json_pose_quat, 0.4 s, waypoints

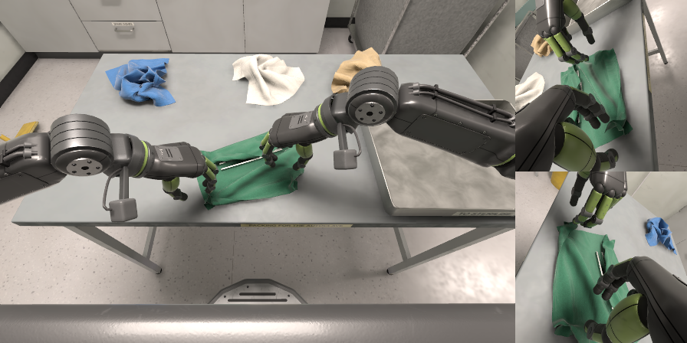R 387 -58 886, 1 0 -100, 29 96 1, 35, tips 15 22 124, 23 72 125, 6 72 125, -10 40 66, -21 39 59. L 328 127 873, 0 -1 -100, -47 88 -1, 35, tips 15 -21 124, 24 -72 125, 6 -72 125, -10 -40 66, -21 -39 59. Base. Head 0 58. Camera 91 0 1326, 53 0 -85, 0 -100 0
{"right": {"position": [0.387, -0.058, 0.886], "rotation": [0.005, 0.145, 0.989, 0.003], "gripper": 0.035, "thumb": [0.015, 0.022, 0.124], "index": [0.023, 0.072, 0.125], "middle": [0.006, 0.072, 0.125], "ring": [-0.010, 0.040, 0.066], "little": [-0.021, 0.039, 0.059]}, "left": {"position": [0.328, 0.127, 0.873], "rotation": [0.000, 0.240, -0.971, 0.004], "gripper": 0.035, "thumb": [0.015, -0.021, 0.124], "index": [0.024, -0.072, 0.125], "middle": [0.006, -0.072, 0.125], "ring": [-0.010, -0.040, 0.066], "little": [-0.021, -0.039, 0.059]}, "base": [0.000, 0.000, 0.000], "head": [-0.002, 1.013]}

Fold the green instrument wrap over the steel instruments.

{"right": {"position": [0.425, -0.017, 0.891], "rotation": [0.004, 0.384, 0.923, 0.001]}, "left": {"position": [0.324, 0.167, 0.887], "rotation": [0.001, 0.207, -0.978, 0.005], "thumb": [0.015, -0.022, 0.124], "index": [0.024, -0.072, 0.126]}}
